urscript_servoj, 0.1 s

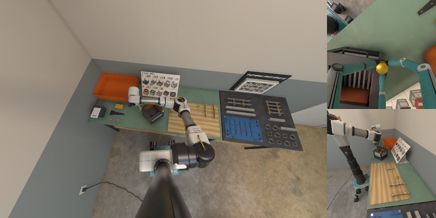R joints 68 -3 -83 87 67 -96 75, 494 195 954, 0 0 -100, 98 21 0, 32, tips 0 -21 199, 22 12 200, -17 12 199. Torso joints 473. Base. Camera 37 -7 1974, 39 -2 -92, -7 -100 0
servoj([1.1851, -0.0443, -1.4539, 1.5189, 1.1742, -1.6796, 1.3121])
rq_move(208)
set_thumb([0.000, -0.021, 0.199])
set_index([0.022, 0.012, 0.200])
set_middle([-0.017, 0.012, 0.199])
set_torso([0.473])
set_base([0.000, 0.000, 0.0000])

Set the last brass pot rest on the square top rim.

servoj([1.2042, -0.0313, -1.4312, 1.5496, 1.1961, -1.7072, 1.3094])
rq_move(198)
set_thumb([0.000, -0.025, 0.199])
set_index([0.024, 0.013, 0.200])
set_middle([-0.022, 0.014, 0.199])
set_base([0.000, 0.000, -0.0003])
